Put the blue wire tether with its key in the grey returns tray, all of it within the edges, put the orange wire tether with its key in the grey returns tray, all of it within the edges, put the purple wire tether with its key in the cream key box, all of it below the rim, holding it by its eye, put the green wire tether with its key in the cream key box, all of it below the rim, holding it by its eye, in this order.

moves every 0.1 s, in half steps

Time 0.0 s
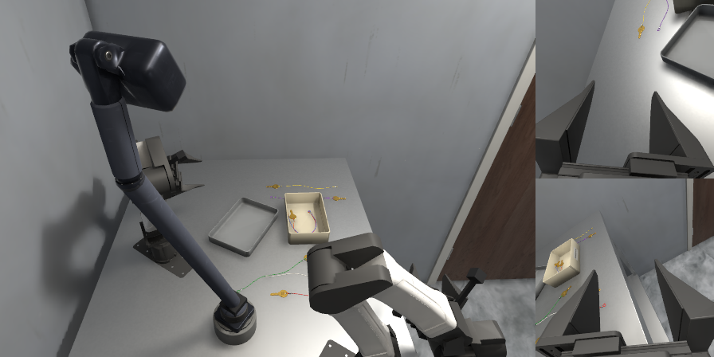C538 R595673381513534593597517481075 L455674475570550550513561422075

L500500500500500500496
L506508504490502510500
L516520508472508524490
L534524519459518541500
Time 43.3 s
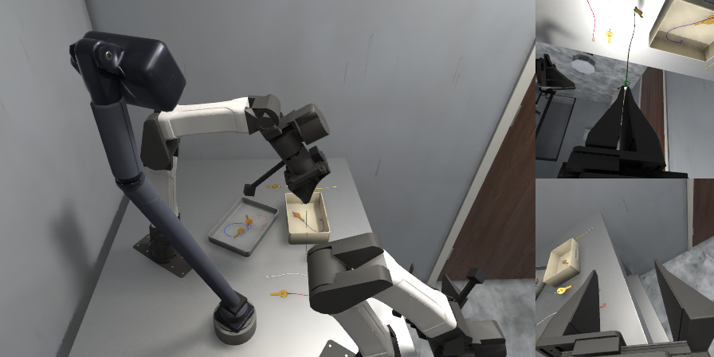C538 R595673381513534593597517481075 L527647419553585504493500600003

L493370540506498482500
L495388558504500482500
L501410582502502482500
L508440608500504484500
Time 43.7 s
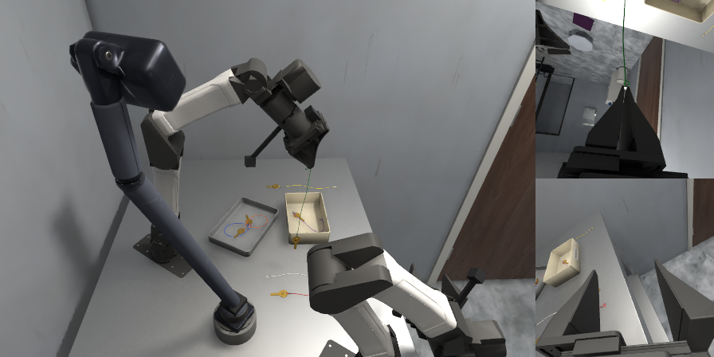C538 R595673381513534593597517481075 L529628429564577507489500599003

L516466626500504486500
L514490634500504492500
L510510638500502498500
L506532630498500506500
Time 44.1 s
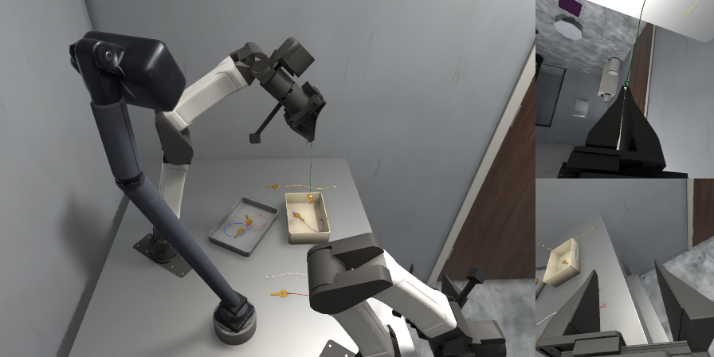C538 R595673381513534593597517481075 L531626451567574511484500599003

L502556616498496516500
L503588582496490526500
L507606542493484532500
L516604488496484526500
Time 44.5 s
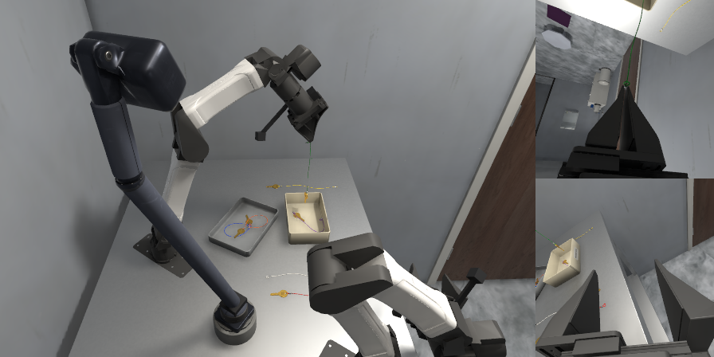C538 R595673381513534593597517481075 L532638463557581512479500598003

L527584448500482514500
L535576427502484500500
L537576427
L533594445504486484500
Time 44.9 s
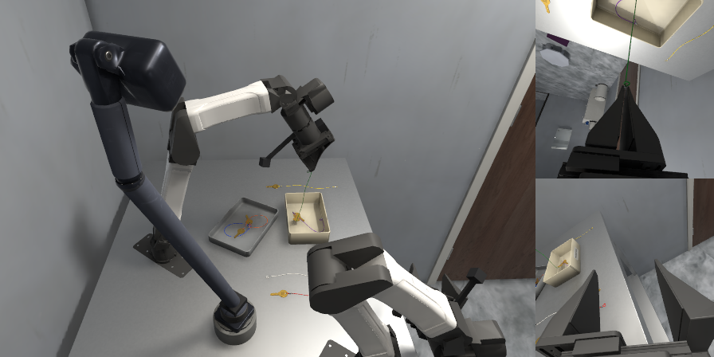C538 R595673381513534593597517481075 L533653451548587512477500597003

L531612463
L528622484
L530628501504492484500
L538628521504498484500
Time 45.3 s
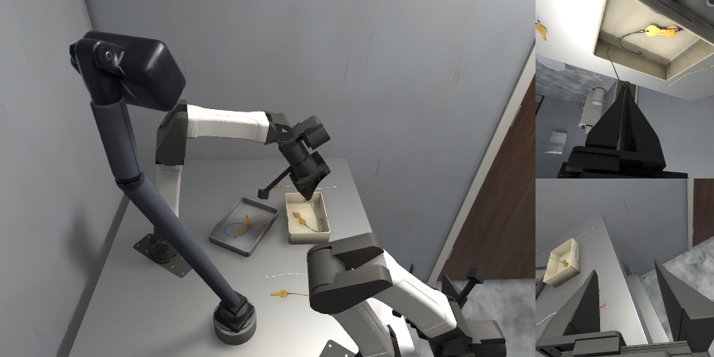C538 R595673381513534593597517481075 L532675446547587513474500596003

L543624537504502486500
L545618545502504488500
L539608547502504492500
L527586534500504494500
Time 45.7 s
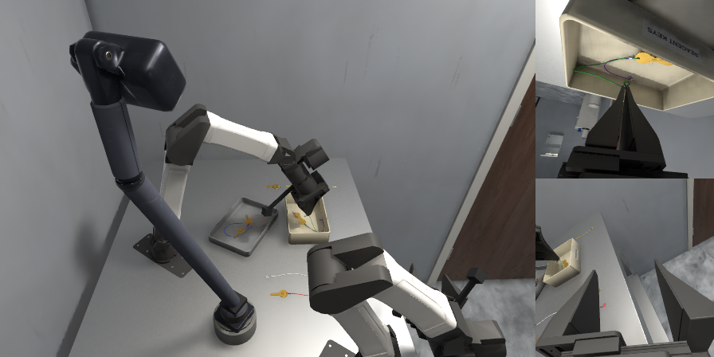C538 R595673381513534593597517481075 L534694451547587513473500596003

L514566522500502498500
L508540510
hold
hold
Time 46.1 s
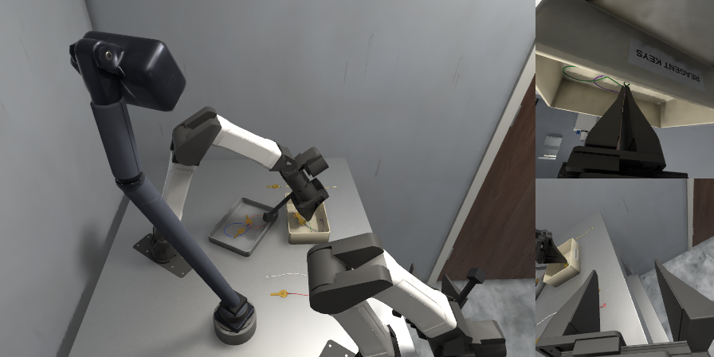C538 R595673381513534593597517481075 L534700453546588513472500596003

hold
L506502502
hold
L502504500500504498516
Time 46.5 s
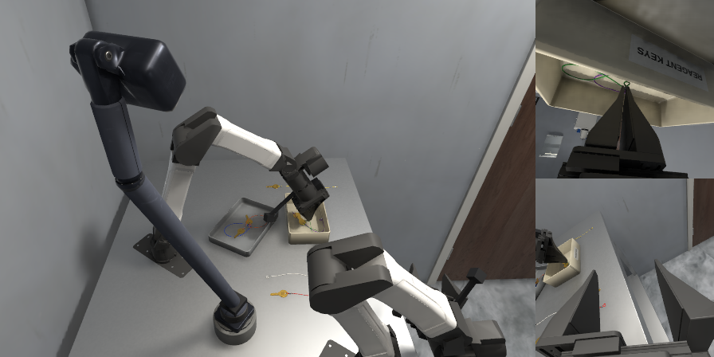C538 R595673381513534593597517481075 L535700453547587513472500596003

L502504500
hold
hold
L502498500500502500500
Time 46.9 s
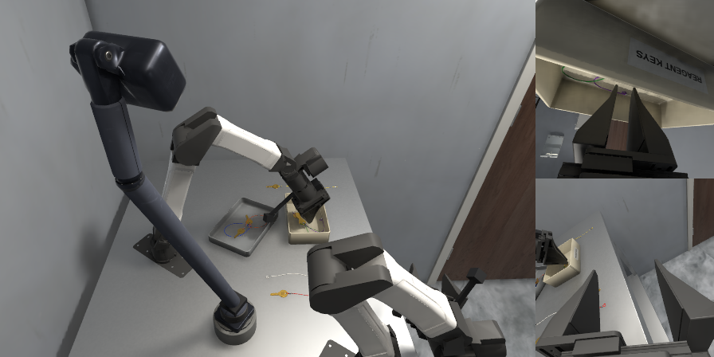C538 R595673381513534593597517481075 L535701453547587513473500596019

L492482496498502504500
L476464492498502508500
L450442483496502510503
L422426475496502512515
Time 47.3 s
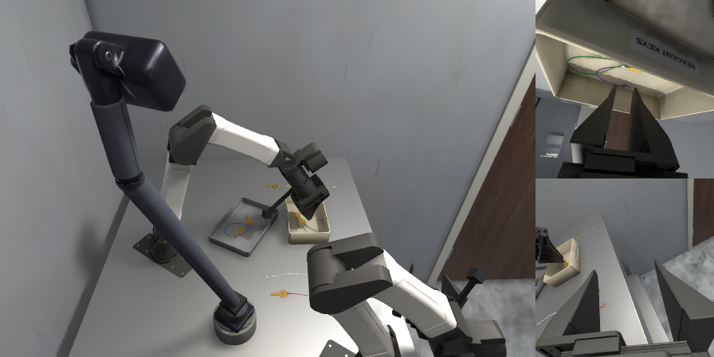C538 R595673381513534593597517481075 L534697453547587513473500596022

L405420468496502514500
L395422464494502516516
L395424464
L397426464494502518517
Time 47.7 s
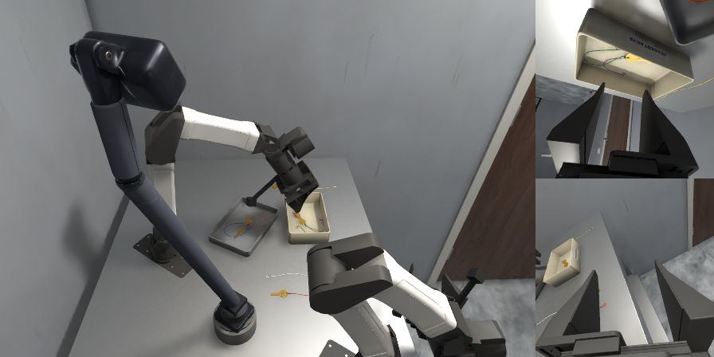C538 R595673381513534593597517481075 L521681449545588512473500596061

L405426466
L412428470494500514508
L432436477496500508500
L450448483498500504500
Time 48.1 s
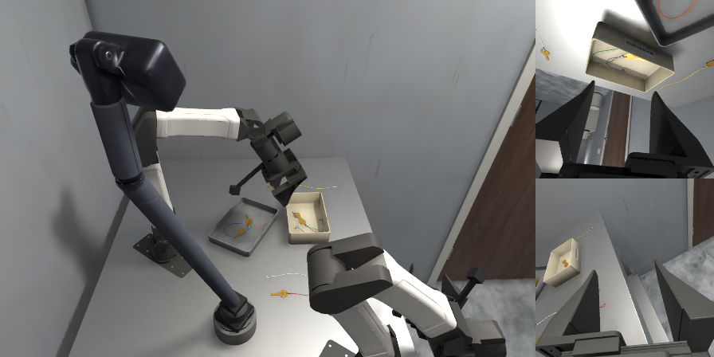C538 R595673381513534593597517481075 L511670446543589512473500596075

L468468487
hold
hold
hold
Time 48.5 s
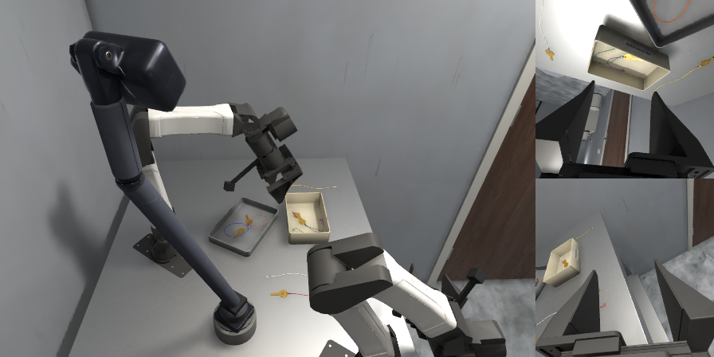C538 R595673381513534593597517481075 L509668445543590512473500596075

hold
hold
hold
hold
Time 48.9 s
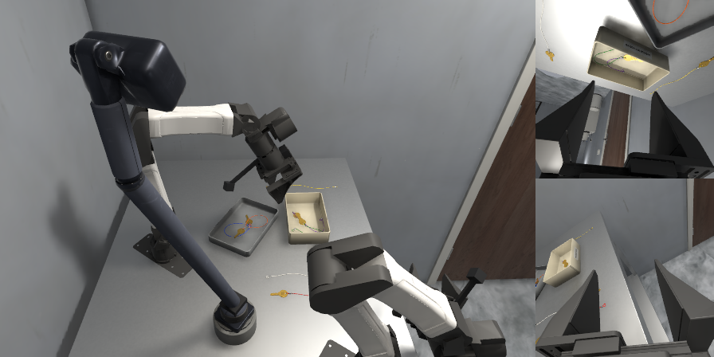C538 R595673381513534593597517481075 L508668445542590511473500596075

hold
hold
hold
hold
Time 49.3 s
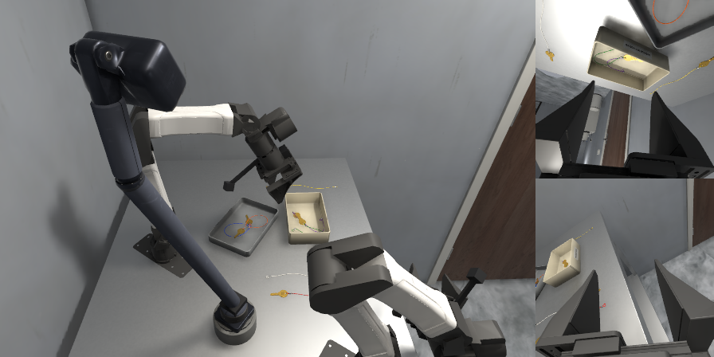C538 R595673381513534593597517481075 L508668445542590511473500596075

done
